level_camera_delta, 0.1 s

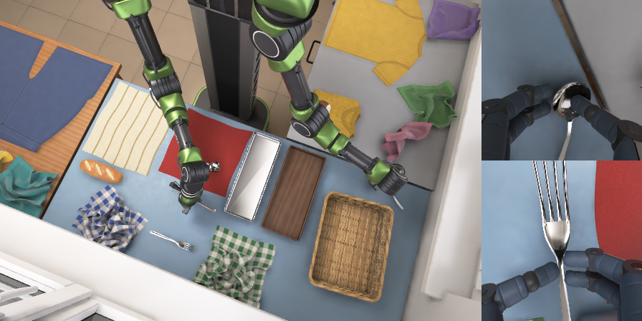R -174 1233 134, 0 100 -1, 45 1 89, 3, tips 0 -11 128, 12 9 130, -12 9 130. L 572 1249 217, 0 100 0, 80 0 60, 20, tips 0 19 144, 12 -18 145, -12 -19 145. Base. Camera 1268, 1 97 23, 100 -1 0

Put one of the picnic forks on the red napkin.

R500500500500500500498t500505497i500497498m500495497 L503499502500500500498t500500502i500501502m500501502 B500500500
